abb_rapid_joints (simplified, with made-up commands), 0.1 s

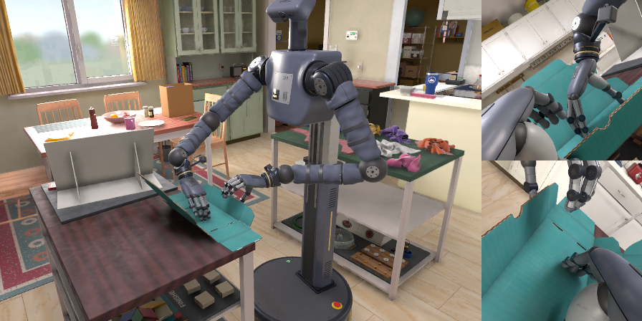R joints 46 16 -67 66 85 -60 -68, 497 10 834, 1 4 -100, -17 98 3, 96, tips 15 -13 122, 21 104 125, 3 105 125, -13 105 122, -28 101 104. L joints -18 29 -44 115 -75 -36 88, 393 81 895, 66 -15 -73, -72 16 -68, 56, tips 15 -8 125, 21 -79 126, 4 -79 125, -12 -80 122, -28 -82 109. Torso joints 811. Base. Camera 901 1135 1468, -44 -83 -34, -88 47 -2
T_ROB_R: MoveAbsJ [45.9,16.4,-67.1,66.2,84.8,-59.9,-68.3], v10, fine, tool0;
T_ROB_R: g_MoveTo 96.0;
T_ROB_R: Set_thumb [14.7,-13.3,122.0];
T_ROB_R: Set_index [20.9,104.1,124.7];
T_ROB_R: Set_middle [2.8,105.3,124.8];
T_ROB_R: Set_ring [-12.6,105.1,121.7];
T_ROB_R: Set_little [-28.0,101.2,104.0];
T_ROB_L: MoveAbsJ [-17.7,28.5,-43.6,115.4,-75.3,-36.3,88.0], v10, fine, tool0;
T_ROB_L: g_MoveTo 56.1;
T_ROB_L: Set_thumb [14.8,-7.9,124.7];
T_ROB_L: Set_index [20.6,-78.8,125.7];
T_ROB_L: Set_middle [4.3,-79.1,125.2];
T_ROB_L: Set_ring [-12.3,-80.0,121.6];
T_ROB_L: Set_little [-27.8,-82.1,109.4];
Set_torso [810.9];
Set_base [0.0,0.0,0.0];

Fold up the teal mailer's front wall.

T_ROB_R: MoveAbsJ [44.8,15.8,-66.9,63.8,86.1,-59.9,-71.1], v100, fine, tool0;
T_ROB_R: g_MoveTo 87.7;
T_ROB_R: Set_thumb [17.5,-6.7,123.2];
T_ROB_R: Set_index [20.9,104.6,124.9];
T_ROB_R: Set_middle [4.9,100.2,126.9];
T_ROB_R: Set_ring [-12.6,105.1,121.6];
T_ROB_R: Set_little [-28.5,102.7,102.5];
T_ROB_L: MoveAbsJ [-13.7,26.5,-42.7,116.1,-62.5,-40.0,77.1], v200, fine, tool0;
T_ROB_L: g_MoveTo 39.4;
T_ROB_L: Set_thumb [14.2,-19.2,123.7];
T_ROB_L: Set_index [20.6,-78.9,125.7];
T_ROB_L: Set_middle [4.3,-78.3,125.2];
T_ROB_L: Set_ring [-12.3,-79.9,121.6];
Set_torso [809.8];
Set_base [-0.1,0.0,0.0];
